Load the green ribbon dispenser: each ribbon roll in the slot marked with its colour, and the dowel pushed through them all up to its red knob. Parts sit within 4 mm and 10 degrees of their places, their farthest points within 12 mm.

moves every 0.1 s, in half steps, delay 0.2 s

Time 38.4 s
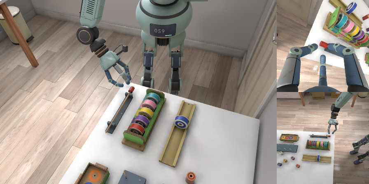C550 R477678411555574460451490413034t500475647i521512647m478513646e478559468

R523530487t500512499i490494499m510494500
R517520489t500506500i495497500m510494500
R508510493t500504500i496498500m504497500
Rt500501499i497499498m503499498
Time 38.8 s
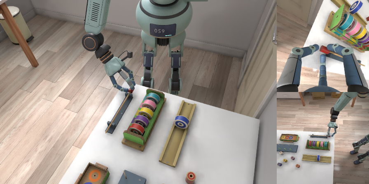C550 R482685409556574461452490413023t500482646i517510647m482511647e479564464

Rt500504498i492497496m507497496
Rt500508496i488494493m512494493
Rt500508496i486493493m514493493
hold
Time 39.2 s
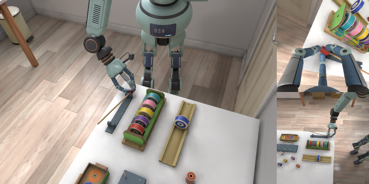C550 R483686408555574461452490413017t500485646i515508646m484508647e480564463

Ri487494494m513494493
R500498500
R500490500
R500480500
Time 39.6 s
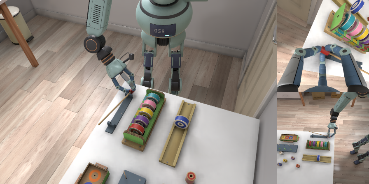C550 R483686408555574461452490413014t500487645i515507646m485507646e480564463

R500474500
R500474500
R500484500i488495494m513497494
R500494500
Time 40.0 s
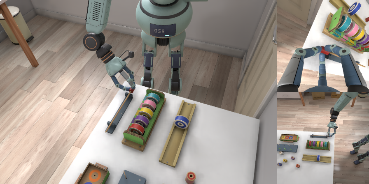C550 R483682408555574461452490413012t500488644i514506646m486506645e481562464

hold
hold
R508500512500500498500
R519500527499500496500
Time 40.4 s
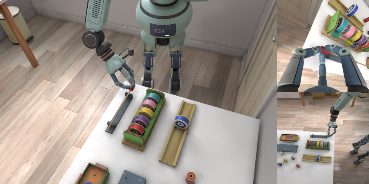C550 R483680408555574461452490413012t500488644i514506646m486506645e481560465

R532500548497500493500
R547500568498500491500i487496493
R558500582496500489500t500505498
R564502590496500489500
